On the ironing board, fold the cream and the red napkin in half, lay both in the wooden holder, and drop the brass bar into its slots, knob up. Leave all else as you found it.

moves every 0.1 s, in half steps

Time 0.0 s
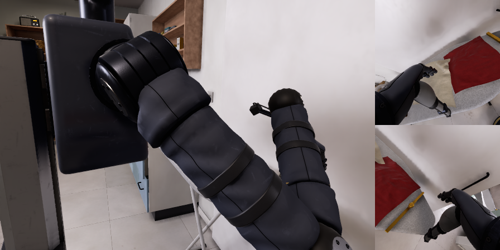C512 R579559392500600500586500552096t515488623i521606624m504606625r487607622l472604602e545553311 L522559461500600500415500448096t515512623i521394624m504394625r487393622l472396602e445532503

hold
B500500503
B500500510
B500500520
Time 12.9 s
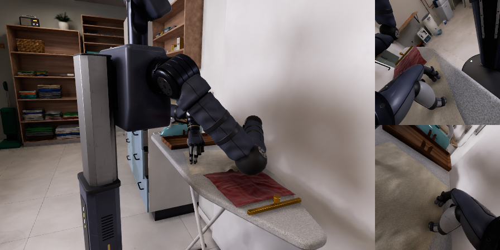C512 R568594507500600500487500599050t515514624i524579625m506579625r490540566l479539560e553558408 L511594499500600500486500599051t515486625i524420626m506420625r490460566l479461559e449542572

R500506500
hold
Ri500501500m500501500 Lm501500500
Li500501500
Rt500504500i500496500m500497500 Lt500496500i500505500m500504500
Rt500505500i500495500m500496500 L498502501t500495500m500505500
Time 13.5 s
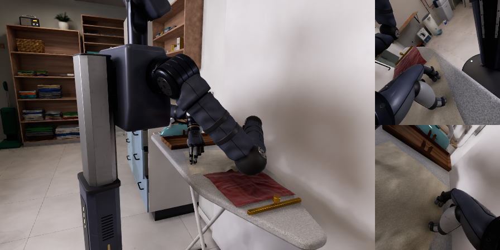C512 R568594507500600500486500599050t515514624i524579625m506579625r490540566l479539560e553558408 L511595499500600500486500599050t515486625i524420626m507421625r490460566l479461559e449542572

R502504499 L498504501i500505500m500505500
Rt500505500i500495500m500496500 Lt500496500i500506500m500505500
R502504499500500500500i500495500m500496500 Lt500496500m500505500
Rt500504500i500495500m500496500 Lt500496500i500506500m500505500
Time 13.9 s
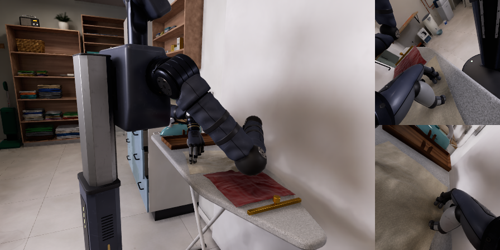C512 R568594507500600500486500599040t515518625i524574625m506573625r490540566l479539560e553558408 L511594499500600500486500599040t515481625i524424626m506428625r490460566l479461559e449542572

Rt500505500i500495500m500496500 Lt500495500i500507500m500505500
Ri500495500m500496500 Lt500495500i500507500m500505500
R501504502t500505500i500494500m500496501 Lt500495500i500508499m500505500
Rt500506500i500494500m500496501 Lt500495500i499509499m500505500
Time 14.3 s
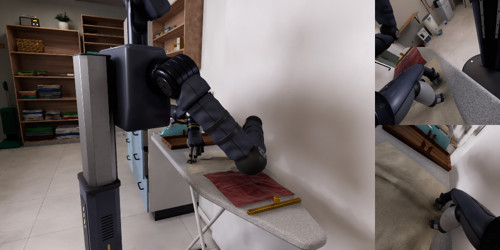C512 R568594507500600500486500599033t515520625i524569626m506568625r490540566l479539560e553558408 L511594499500600499486501599029t515476625i524430626m506434625r490460566l479461559e449542572

Rt500506500i500494500m500495500 Lt500495500i499508499m500505500
Rt500507500i500494500m500494500 Lt500495500i500506500m500505500
Rt500507500i500494500m500494500 Lt500494500i500505500m500505500
Rt500508500i499493500m500495500 Lt500494500i500505500m500505500
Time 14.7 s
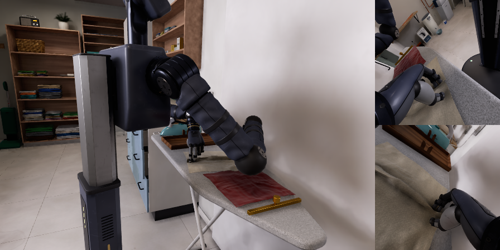C512 R568594507500600500486500599022t515525625i524563626m506562626r490540566l479539560e553558408 L511594499500600500486500599019t515473625i524438626m506440625r490460566l479461559e449542572

Rt500508499i499493499m500494499 Lt500493499i500506500m500505500
Rt500509499i500493499m500494499 Lt500491499i500506500m500505500
Rt500509499i500493500m500495500 Lt500491499i500506500m500505500
Rt500508499i500495500m500496500 Li500506500m500505500
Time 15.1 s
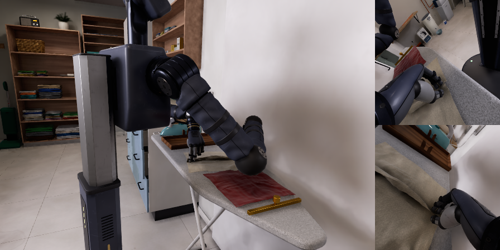C512 R568594507500600500487500599008t515532625i524555626m506555625r490540566l479539560e553558408 L511594499500600500486500599005t515465625i524444626m506446626r490460566l479461559e449542572

Rt500508499i500494499m500496500 Lt500495500i500507500m500506500
Rt500506500i500493499m500495500 Lt500495500i500507499m500506500
Rt500505500m500495500 Lt500495500i499508498m500505500
Rt500506500i499496499m500495500 Lt500493499m500502499
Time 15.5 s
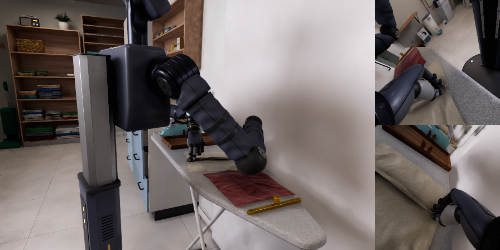C512 R568594507500600500486500599000t515538625i525549625m506551626r490540566l479539560e553558408 L511594499500600500486500599000t515463626i524450626m507450627r490460566l479461559e449542572

Rt500507499i499497499m500495499 Li499503499m500503498
Rt500508498m500497498 Lt501484495i498507498m499508496r500500499l500500499
Rt501519493i497492497m499492495r500500497l500500498 Lt503475490i496512495m498513493r500500497l500500497
Rt503528488i495488495m498487493l501500497 Lt504469486i495515493m497516491
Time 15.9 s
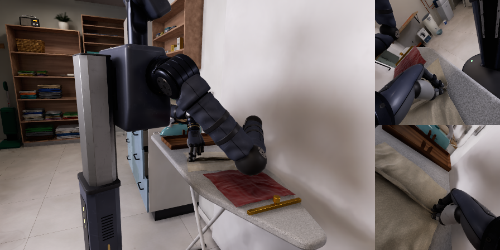C512 R568594507500600500486500599000t515538625i524549625m507551626r490540565l478539559e553558408 L511594499500600500486500599000t515463626i524451625m507450626r490460564l479461558e449542572

Rt503531486i495486494m498485492r500500497 Lm497516491r500500497
Rr500500497l501501497 Lt504468486r500500497l501499498
Ri498485493r500500497 Li496514494l501499498
Rr500500497l500500498 Lr500500497l501499498
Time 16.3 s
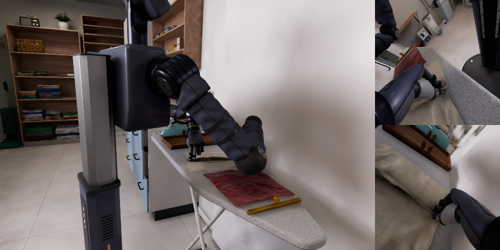C512 R568594507500600500486500599000t515539625i522549625m507550626r490540561l479540555e553558408 L511594499500600500486500599000t515463626i524452625m507450626r490460561l479460555e449542572

Rr500500497l500500498 Lr500500497l500500498
Rl500500498 Lm497516491l500500498
Rr500501497l500501498 Lr500499497l500500498
Rl500501498 Ll500499498
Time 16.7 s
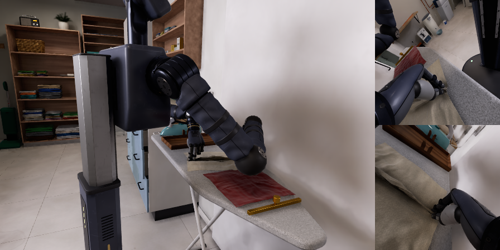C512 R568594507500600500486500599000t515539625i523549625m507550626r490540559l479540553e553558408 L511594499500600500486500599000t515463626i525453625m507451626r490460558l479460553e449542572

Rl500501498
Rr500501499 Lr500499499l500499499
Rl500501499 Ll500499499
Rr500501499 Li494511495r499499499
Rr499501499 Lr499499499
Rr499501499 Lr499498499
Rr499501499 Li494510495
Lr500499500
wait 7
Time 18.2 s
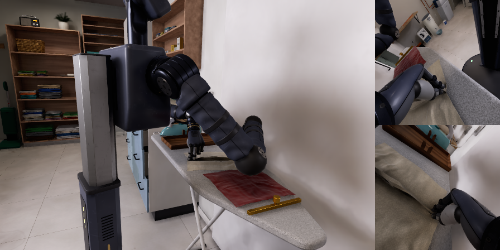C512 R568594507500600500486500599000t515539625i523549625m507550626r489543556l478542551e553558408 L511594499500600500486500599000t514463626i525455624m506452626r490457556l478458551e449542572

R502490499t503529487i496486494m498486492 L499490503m498514492
R503474501t503528488m498487493 L499474503t504470487i495508496m498513492
R503464501t503527489i496488495 L498464501t504471488m498513493e506480510
R502466499t502527489 L497466499t504472488m498512493
